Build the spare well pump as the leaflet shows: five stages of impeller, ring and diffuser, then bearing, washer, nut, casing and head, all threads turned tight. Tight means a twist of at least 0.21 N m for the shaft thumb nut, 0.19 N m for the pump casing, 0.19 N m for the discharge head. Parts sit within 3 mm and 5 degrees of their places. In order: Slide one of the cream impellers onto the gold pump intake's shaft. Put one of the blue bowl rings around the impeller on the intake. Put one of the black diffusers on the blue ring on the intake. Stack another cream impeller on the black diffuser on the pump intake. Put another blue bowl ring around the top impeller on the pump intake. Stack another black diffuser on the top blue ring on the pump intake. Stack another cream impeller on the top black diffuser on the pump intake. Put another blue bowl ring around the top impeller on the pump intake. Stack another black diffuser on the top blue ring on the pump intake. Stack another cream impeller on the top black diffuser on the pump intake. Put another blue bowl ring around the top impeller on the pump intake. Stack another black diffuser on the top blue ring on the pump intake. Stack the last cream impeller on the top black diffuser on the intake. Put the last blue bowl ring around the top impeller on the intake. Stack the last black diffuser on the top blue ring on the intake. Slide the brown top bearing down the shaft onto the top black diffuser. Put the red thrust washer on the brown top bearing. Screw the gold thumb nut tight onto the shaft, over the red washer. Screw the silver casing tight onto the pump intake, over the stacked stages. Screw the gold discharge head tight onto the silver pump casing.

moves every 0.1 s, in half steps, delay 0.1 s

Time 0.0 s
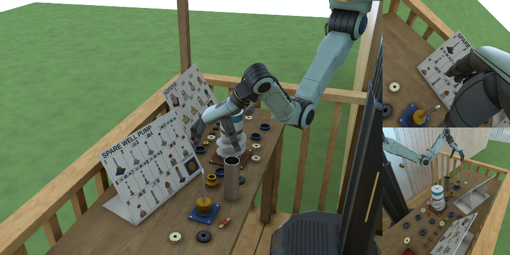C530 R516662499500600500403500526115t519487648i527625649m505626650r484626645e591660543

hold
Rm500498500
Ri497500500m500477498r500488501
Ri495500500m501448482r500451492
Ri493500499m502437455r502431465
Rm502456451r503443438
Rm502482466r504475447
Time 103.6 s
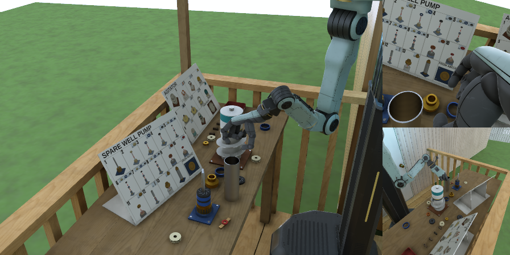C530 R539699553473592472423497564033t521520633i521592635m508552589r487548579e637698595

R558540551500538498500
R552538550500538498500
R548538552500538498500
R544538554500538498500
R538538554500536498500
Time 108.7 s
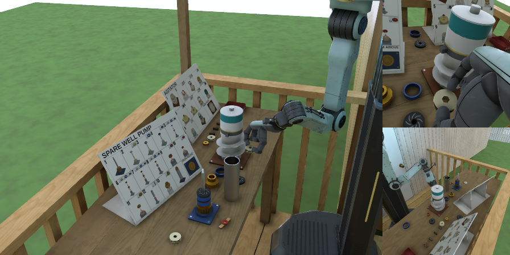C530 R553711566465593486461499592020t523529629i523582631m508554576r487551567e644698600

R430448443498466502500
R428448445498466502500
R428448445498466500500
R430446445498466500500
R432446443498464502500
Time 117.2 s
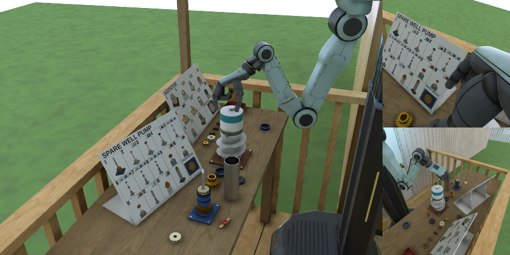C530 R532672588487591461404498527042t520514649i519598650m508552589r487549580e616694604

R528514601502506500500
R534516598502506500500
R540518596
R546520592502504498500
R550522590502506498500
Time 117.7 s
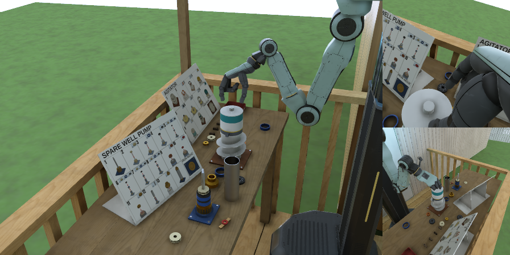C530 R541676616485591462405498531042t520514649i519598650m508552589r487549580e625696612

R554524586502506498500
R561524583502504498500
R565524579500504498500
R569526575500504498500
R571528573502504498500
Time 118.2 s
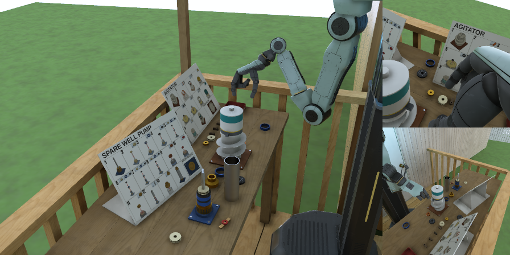C530 R556682639484591463407498536042t520514649i519598650m508552589r487549580e635697614

R571534569502504496500
R571540567
R565552563
R560564559
R552576550
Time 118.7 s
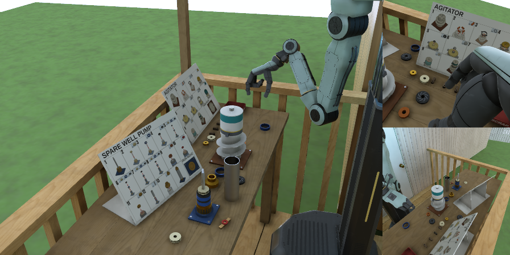C530 R576692658484592464408499538042t520514649i519598650m508552589r487549580e641698612

R544586542
R535594532502498496500
R525600525
R517602517502496498500
R510602508502496498500
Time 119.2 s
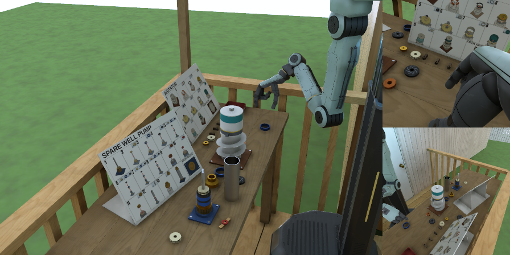C530 R587719670485592463407499537042t520514649i519598650m508552589r487549580e645698605

R504584502502496498500
R502560500
R500532500
R500512500
hold
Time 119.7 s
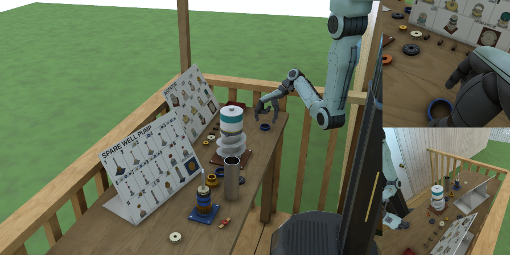C530 R588735671486592463406500534042t520514649i519598650m508552589r487549580e646698603

hold
R500508500
R500520500
R500528498
R500530498
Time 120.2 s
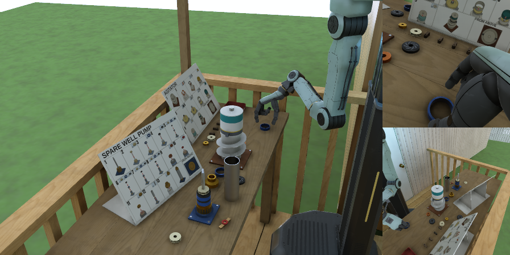C530 R588738671486592464406500534042t520514649i519598650m508552589r487549580e646698602

R500524500
R500516500
R500508500
hold
hold
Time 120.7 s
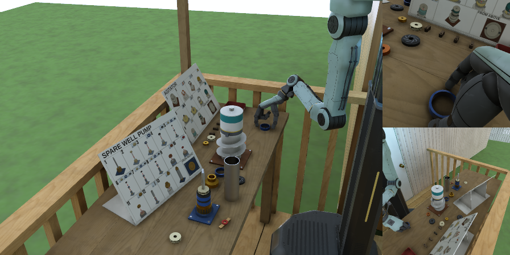C530 R588743671486592464406500534042t520514649i519598650m508552589r487549580e646698602

R500500500t500501500i500499500
Rt500505500i500495500
hold
Rt500505500i500495500
Rt500504500i500494500
Rt500504500i500494500
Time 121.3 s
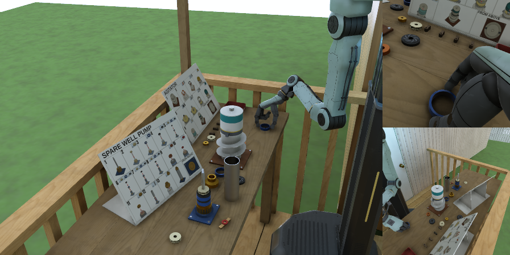C530 R588743671486592464406500534033t520520649i520591650m508552589r487549580e646698602

Rt500504500i500494500
Rt500504499i500496499r500500499
Rt500509498i501491498m500500497r500500497
Rt501513498i502487498m500499496r500500496
R500498500i502488498m500500496
R500490500t501514498i502487498m500500496r500500497
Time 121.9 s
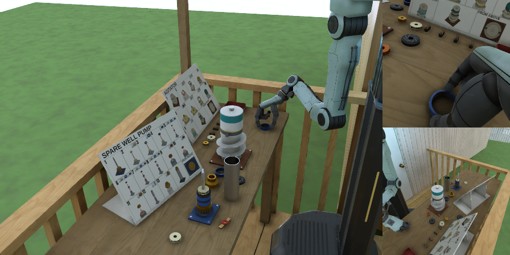C530 R588743671486592464406500534029t520521648i520588650m508552586r487549576e646698602

R500476500m500500496r500500497
R498450500m500500496r500500497
R494424496m500500496r500501497
R484408491
R477402487m500500497r500501497
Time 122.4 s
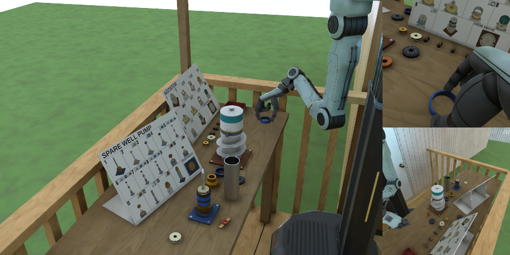C530 R587727670486592464406500535029t520522648i520588650m508552579r487550571e646698604

R465402480498500500500
R453408472498502500500m500501498r500501497
R443418466
R436426463
R428436459498502500500m500501499r500501499
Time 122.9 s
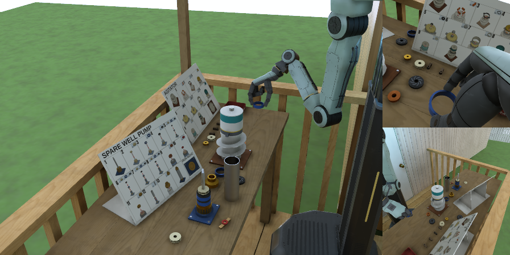C530 R575705663487593465407500536030t520522648i520588650m508553577r487551568e643698609

R422444455
R418452452500502502500
R414460450
R414464448500504502500
R414466446
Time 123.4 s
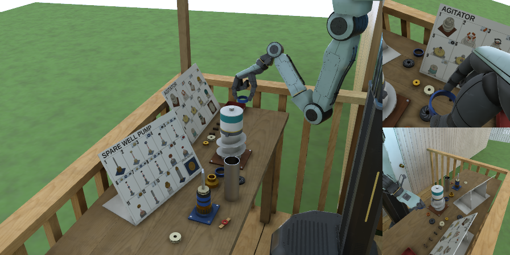C530 R553692650487593465407501537030t520522648i520588650m508554576r487552567e635697615

R414468444
R418468440
R423466435
R427466431
R433464427500498502500
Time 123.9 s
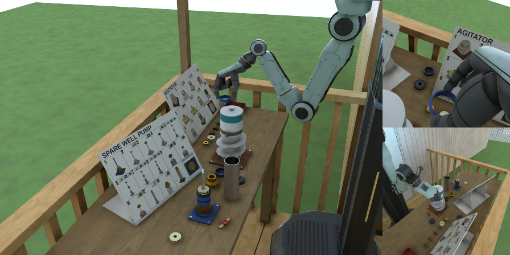C530 R531682633486593465408501539030t520522648i520588650m508554576r487552567e621694617

R437462423
R445462418500496502500
R454462414498494502500
R462462410498492502500
R470462407498492502500
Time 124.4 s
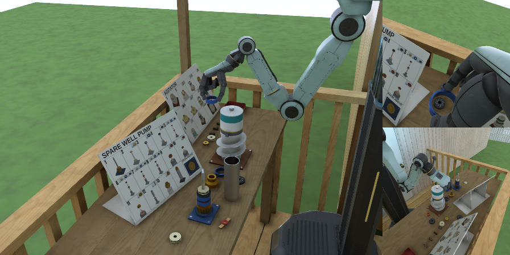C530 R516672611487593464406500535030t520522648i520588650m508554576r487552567e605689613

R476462403498492502500
R480464401498490500500
R482468401498490500500
R484470401498492500500
R486472399498494502500t502513498
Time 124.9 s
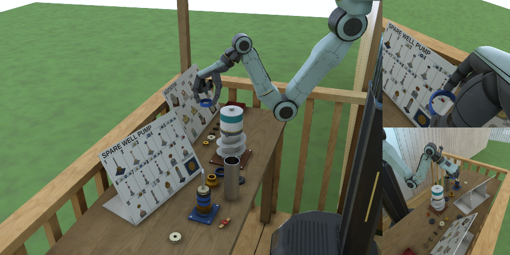C530 R510662584490592463404500527030t520522648i520588650m508554576r487552567e594684603

R486474397498494502500
R488480397498494500500
R490482397500494500500
R490486395500494502500
R493490394
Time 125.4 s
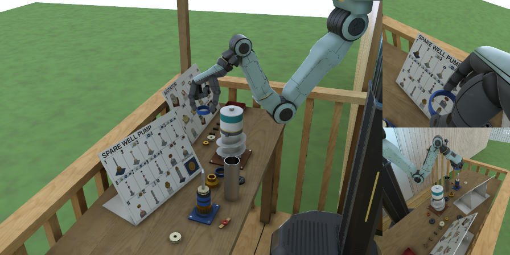C530 R506656552492592462402500521030t520522649i520588650m508554576r487552567e586677585

R495496394500496500500
R496508396
R496528402
R496548412500498500500
R495570430
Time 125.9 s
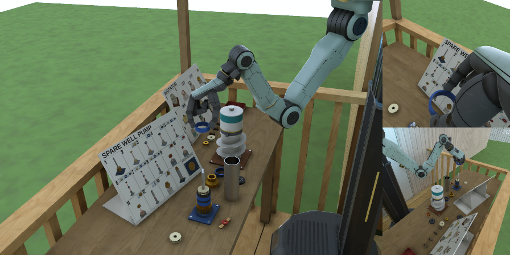C530 R505660527493592462402501519030t520522649i520588650m508554576r487552567e587675573

R496588448498498502500
R499600466498498502500
R499606482
R500608494
R500608500
